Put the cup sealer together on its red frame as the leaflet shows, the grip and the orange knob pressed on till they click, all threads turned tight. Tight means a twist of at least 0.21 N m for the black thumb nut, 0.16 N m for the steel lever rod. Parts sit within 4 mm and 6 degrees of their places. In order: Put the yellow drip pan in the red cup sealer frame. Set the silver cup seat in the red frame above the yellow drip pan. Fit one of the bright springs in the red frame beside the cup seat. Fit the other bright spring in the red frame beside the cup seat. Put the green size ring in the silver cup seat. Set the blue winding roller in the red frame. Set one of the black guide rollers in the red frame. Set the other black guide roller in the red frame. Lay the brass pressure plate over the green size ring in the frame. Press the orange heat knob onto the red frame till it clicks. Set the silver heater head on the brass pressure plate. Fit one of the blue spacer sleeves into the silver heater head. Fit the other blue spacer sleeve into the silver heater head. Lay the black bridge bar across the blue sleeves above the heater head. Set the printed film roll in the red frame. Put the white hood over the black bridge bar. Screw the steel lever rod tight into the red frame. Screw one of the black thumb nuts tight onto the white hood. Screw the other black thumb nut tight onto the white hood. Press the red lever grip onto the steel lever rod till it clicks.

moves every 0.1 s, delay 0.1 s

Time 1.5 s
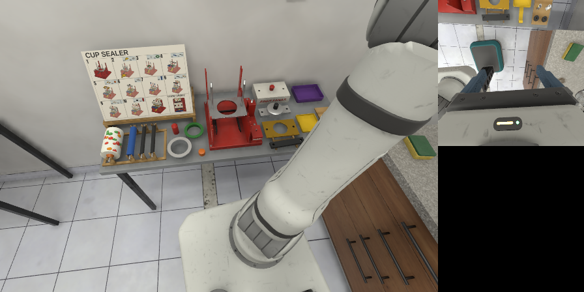C557 R610595349500600499597501526110e545513288 E485557

hold
B496500494
B487500479
B476501458
R502499496 B468501440
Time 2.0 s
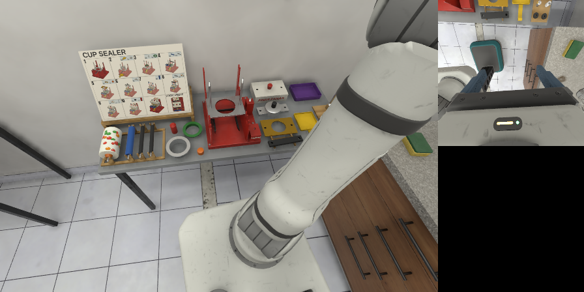C557 R610595349500600499597501526110e544513289 E485557

B465501430
B468501428
B477501438
B490501456
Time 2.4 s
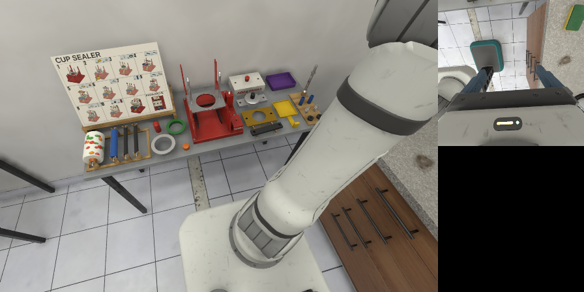C557 R611595349500600499597501526110e544513290 E485557

B499503470
B501505468
B500505452
B499504435
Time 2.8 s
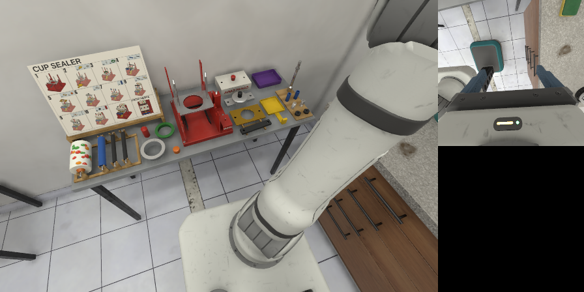C557 R611595349500600499597501526110e545513288 E485557

B498504421
B499504410
R500500498 B501503402
B502503399
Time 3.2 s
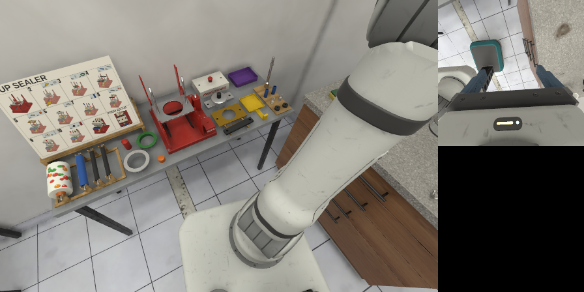C557 R611595349500600499597501526110e545513289 E485557

B500505403
B500505411
B502503425
B501504443
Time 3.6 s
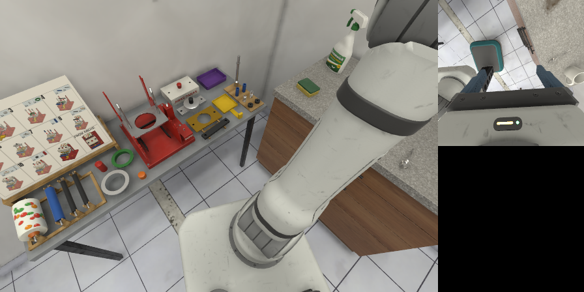C557 R611595349500600500597500526110e544513289 E485557

R498499500 B500505463
B506504472
B517504469
B529503457
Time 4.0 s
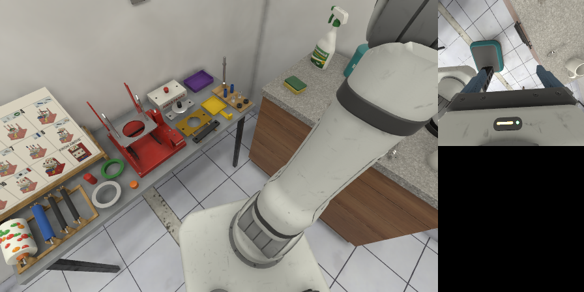C557 R610595349499600500597501526110e544513288 E485557

B537501440
B540500428
B540499424
B535498428
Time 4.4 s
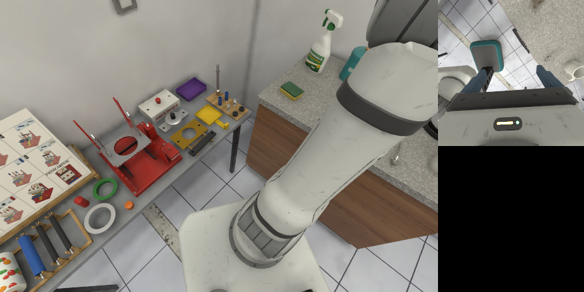C557 R610595349500600499597501526110e544513288 E485557

B526497437
B514497452
hold
R500500499
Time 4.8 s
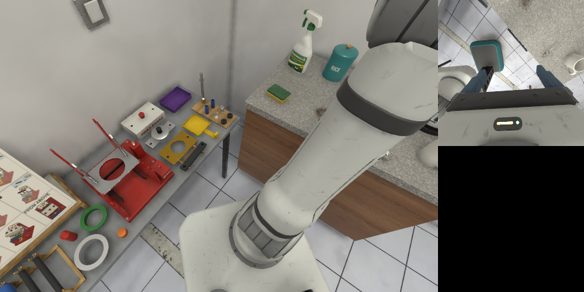C557 R611595349500600499597501526110e545513288 E485557

hold
R499500502
hold
hold
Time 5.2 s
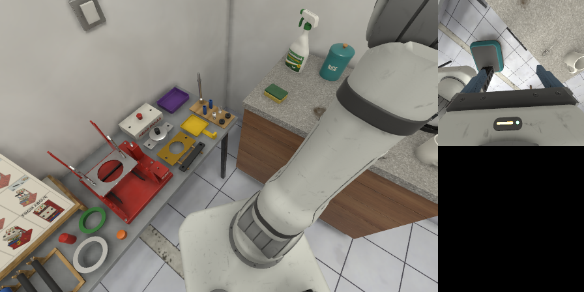C557 R610595349500600499597501526110e545513288 E485557

hold
R500501500 B500500500
R500506500e500506500
R500514500e500515500
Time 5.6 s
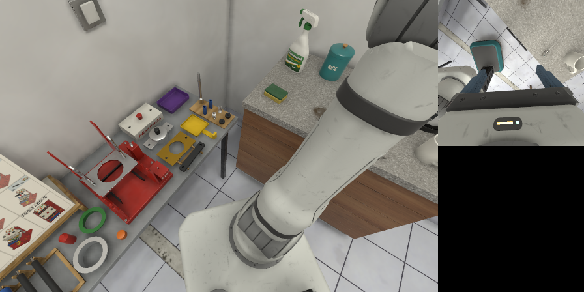C557 R610595349500600499597501526110e545513288 E485557

R500522500e500521500
R500526500e501522501
R500526500e501521501
R500523500e500521500
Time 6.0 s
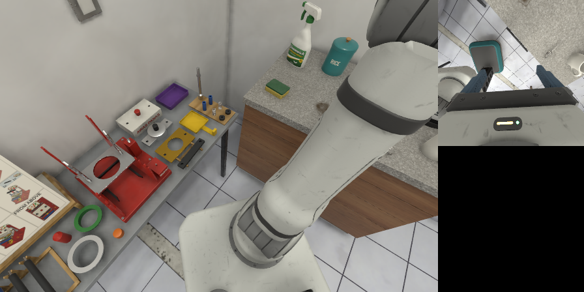C557 R610597349500600499597501526110e545512288 E485557

R500520500e500521500
R500514500e499521499
R500507500e499514499
hold
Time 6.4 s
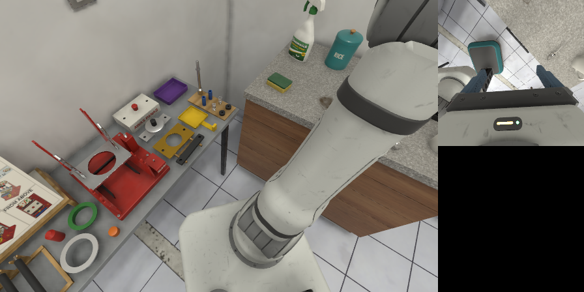C557 R610595349500600499597501526110e545512288 E485557

hold
hold
hold
E502500
E517499
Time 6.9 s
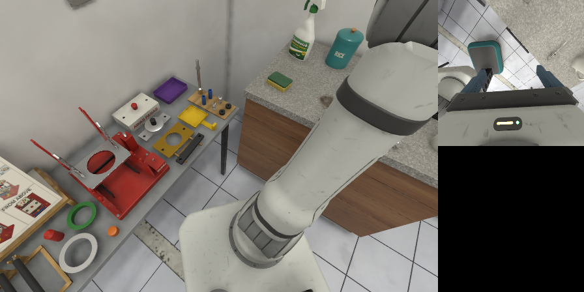C557 R610595349500600499597501526110e544513288 E485557

E546497
E582494
E613492
E632491
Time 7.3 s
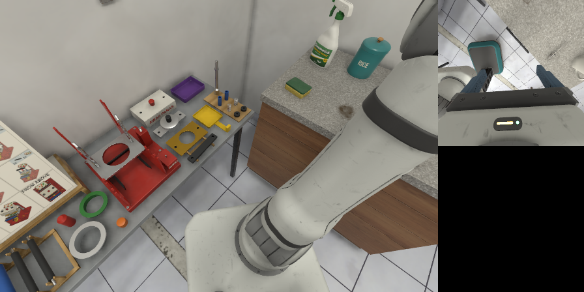C557 R621595338499600499599501517110e550513284 E491557

E635491
E622492
E594493
E557496
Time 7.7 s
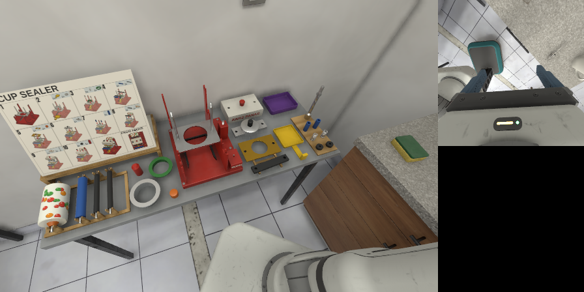C554 R660596253499600500591501459110e571514248 E525554

hold
hold
hold
hold
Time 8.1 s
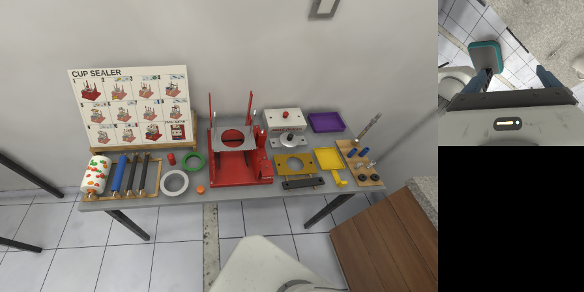C553 R661596222499600500581501442110e572514234 E536553

hold
hold
R498504506500496500500
R495509514500492500500
R492515525500487500500
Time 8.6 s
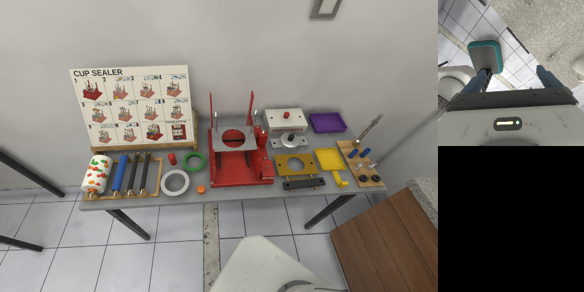C553 R661597223499600500583501444110e572514234 E536553

R490519531500483500460
R488521534500480500460
R488522535500480500460
R488522535500480500460
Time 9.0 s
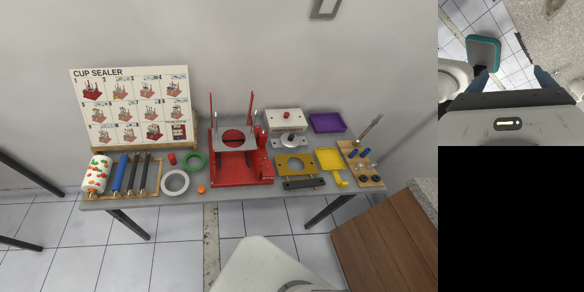C553 R657604234499600499593501463099e570513236 E536553

R489522534500481500460
R489521534501481500460
R489521534501480500463
R488522534501480500500
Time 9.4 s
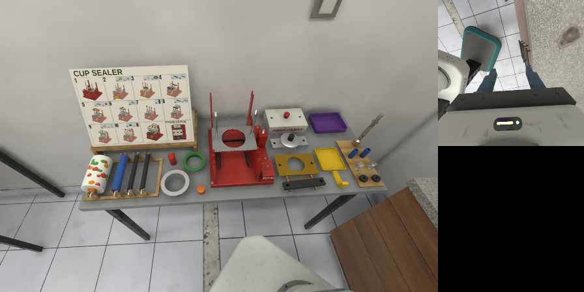C553 R651614250499600499600501494059e569513239 E536553

R488522534500481500500
R488521535500481500500
R489521535500481500500
R489522534501480500500
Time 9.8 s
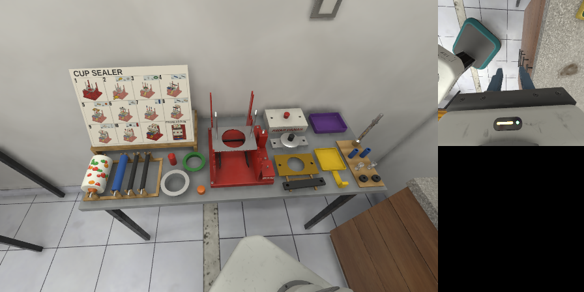C553 R646623264500600499597501523035e571514242 E536553

R488522534501480500500
R488521535501481500500
R488522535500481500500
R489522534500481500500
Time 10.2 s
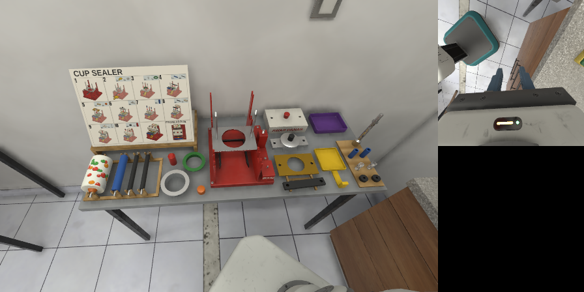C553 R641633279500600499587501549035e576515247 E536553

R489522534501480500500
R488521535501480500500
R488522535501481500500
R489522535501481500500
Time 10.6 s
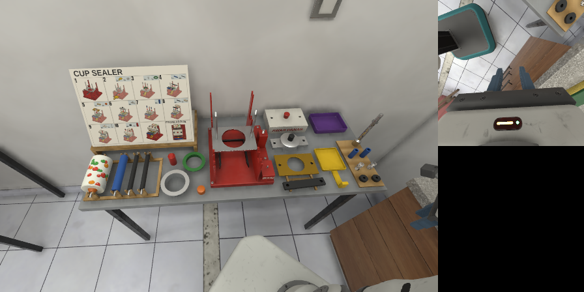C553 R636642293500600499570501572035e581518255 E536553

R489521534501481500500
R488521534500480500500
R488521534500480500500
R489522534501481500500
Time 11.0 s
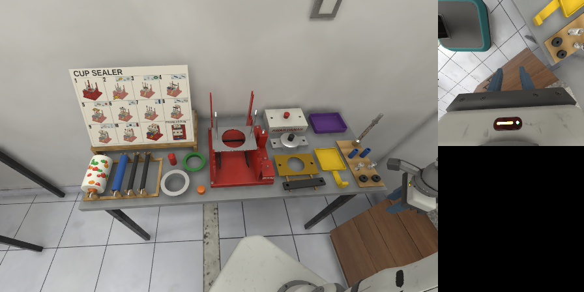C553 R631651307500600499547501588035e586522265 E536553

R489522534501481500500
R488522534500481500500
R488521535500480500500
R488521534501480500500
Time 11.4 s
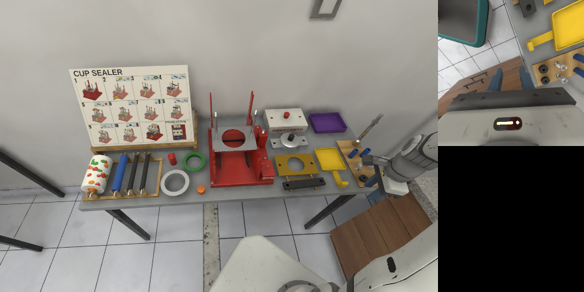C553 R627660321500600499520501598035e589527277 E536553

R488521533501481500500
R491517527501485500500
R494512520500490500500
R496506509500495500500
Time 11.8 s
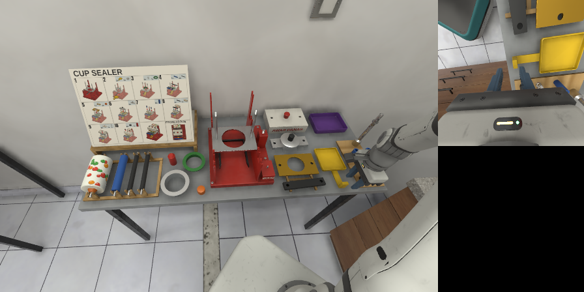C553 R623668333500600500497500600035e590534287 E536553

R498502503501498500500
hold
hold
R501507500
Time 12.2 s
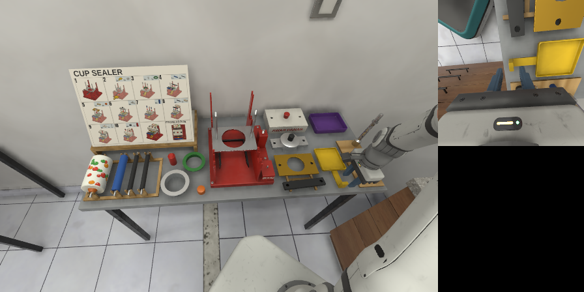C553 R622669336500600500492500600035e590536290 E536553

R502516501
R502524501
R501526501
R500521499
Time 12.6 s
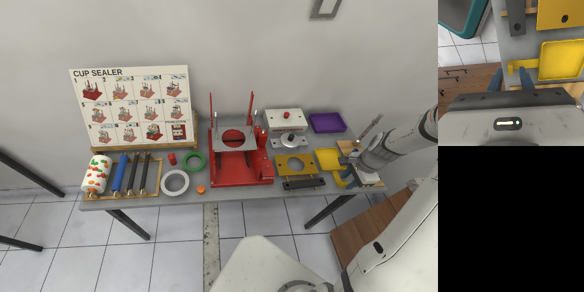C553 R622677336500600500493500600035e593539293 E536553

R500512499
R500504500
hold
hold
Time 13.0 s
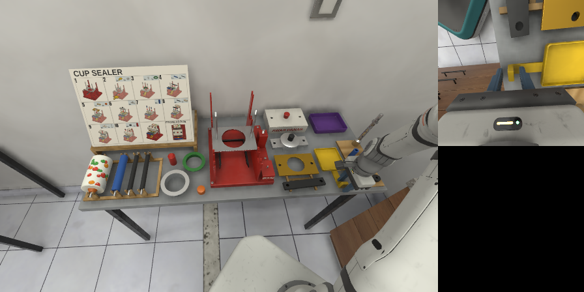C553 R622681336500600500493500600035e595543296 E536553

R500500500500500500464
hold
hold
hold
hold
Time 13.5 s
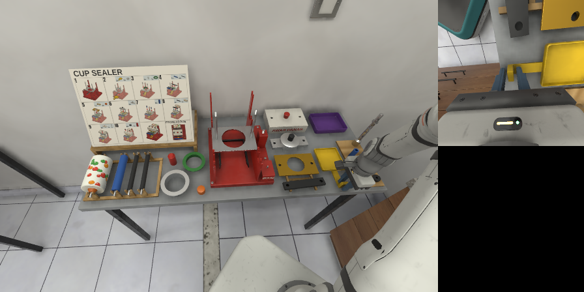C553 R622681336500600500493500600019e595543296 E536553

hold
hold
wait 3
R499492499
R497483499
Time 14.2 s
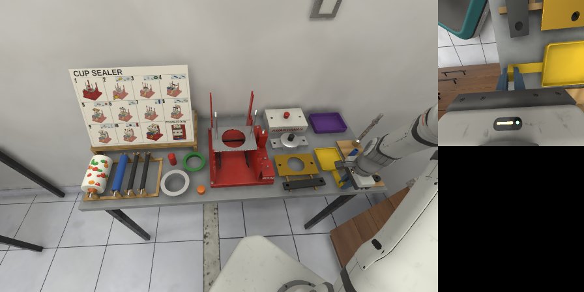C553 R622681336500600500493500600011e595543296 E536553

R490474498
R482470496
R469470492
R458472489
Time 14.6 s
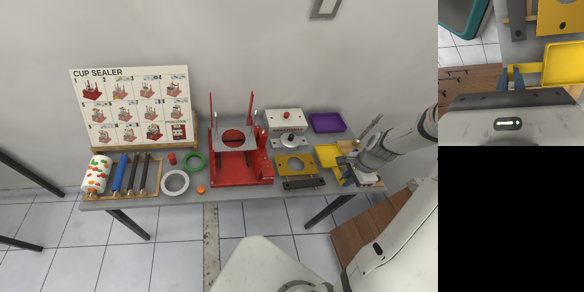C553 R620674335500600500493500600011e589536291 E536553

R451474488
R450474488501501501500
R450475488
R450475488502501502500
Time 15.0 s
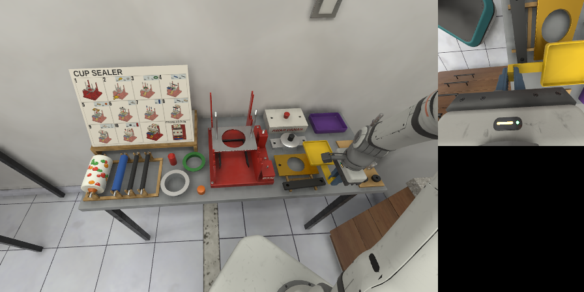C553 R600661330500600501493499600011e576526282 E536553

R450477489502500502500
R450477489503500502500
R449478489504500502500
R448479488504499502500
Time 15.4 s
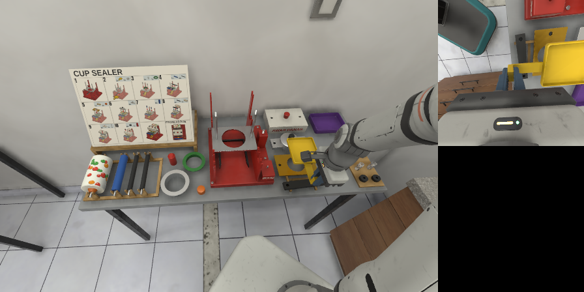C553 R579651325499600504494496600011e563518269 E536553

R447480488504499501500
R447482488504498501500
R446486488504496500500
R446490488503495499500
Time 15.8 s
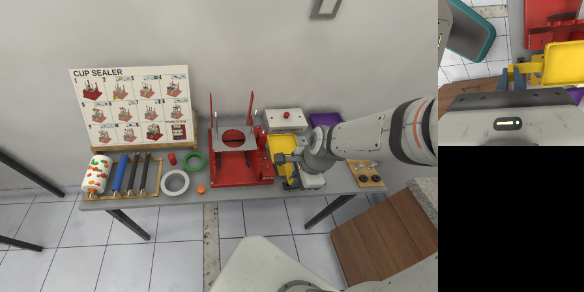C553 R558643320498599510492490599011e554513254 E536553

R446495487501494498500
R447500484499494497500
R452508482496495497500
R459517482494498497500
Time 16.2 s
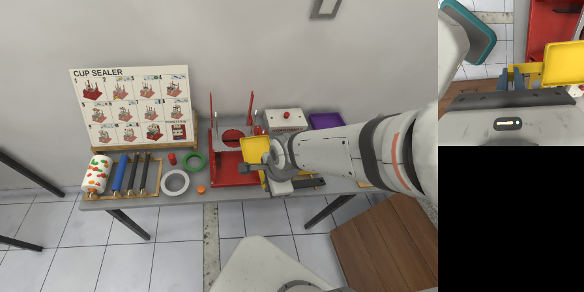C553 R539640315501599512485488598011e551512247 E536553

R470529485493502499500
R479538489493505500500
R487546497495507502500
R491548503497507504500
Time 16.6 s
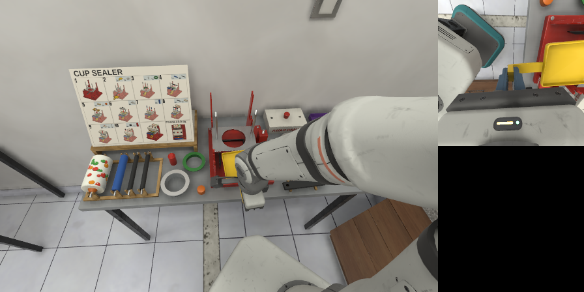C553 R523651307505600503485498599011e543515259 E536553

R495538506499506504500
R497524505
R498511503501501501500
hold
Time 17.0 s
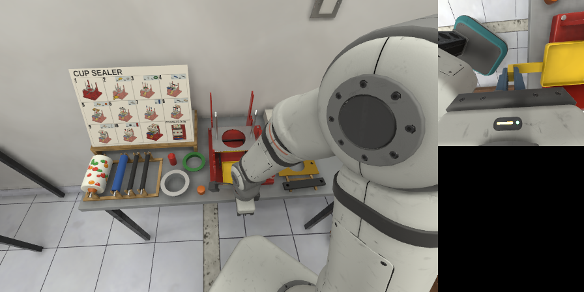C553 R520667308501600500493501600011e535522276 E536553

hold
hold
hold
R501507501
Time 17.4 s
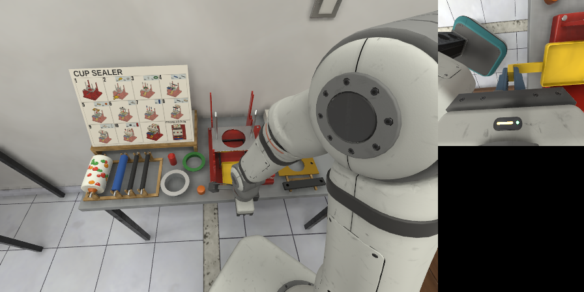C553 R520668309500600500493500600011e534523278 E536553

R502514504
R502516509
R502512514500499500500
R500506523
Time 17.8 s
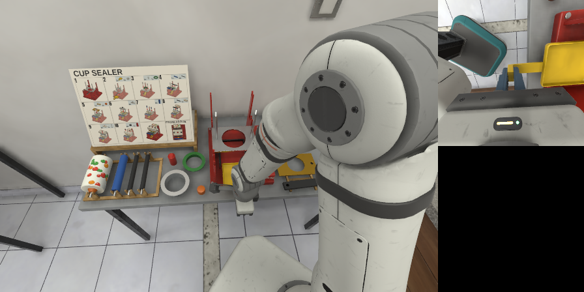C553 R521672310500600500493500600011e533525283 E536553

R498502532
R498500537
R498500537
R498499536
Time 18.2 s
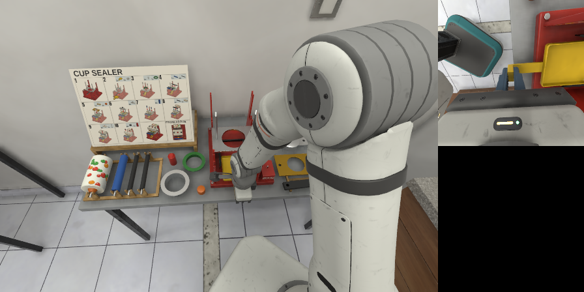C553 R520674322500600500492500600011e533529290 E536553

R498499534
R498500528
R499501521
R499501514
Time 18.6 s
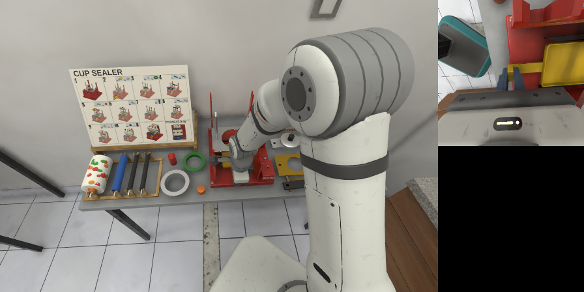C553 R519674335500600500492500600011e533533295 E536553

R500502509
hold
R500500502
hold
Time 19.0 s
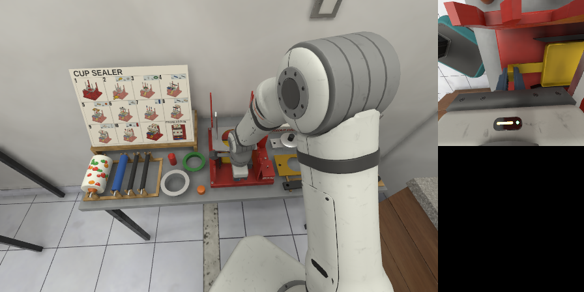C553 R519675340500600500492500600011e533535297 E536553

hold
R500500500500500500517
hold
hold
hold
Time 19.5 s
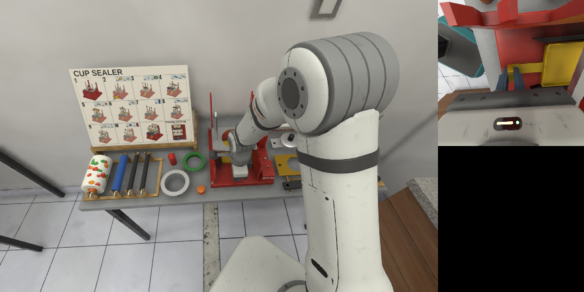C553 R519675341500600500492500600015e533535298 E536553

hold
hold
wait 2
R500492500
R499482499
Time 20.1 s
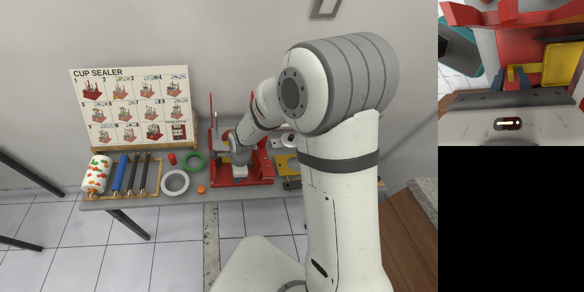C553 R519675341500600500492500600028e533535298 E536553

R497474496501501500500
R494472492501501500512
R488478484501502501500
R481487475501504501500
